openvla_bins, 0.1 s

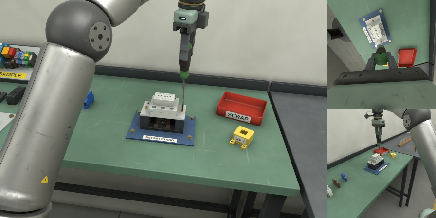R 62 -149 777, -4 84 54, 40 -48 78, 31. Camera 535, 4 -84 -54

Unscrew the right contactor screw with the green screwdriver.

129 128 128 127 167 153 51
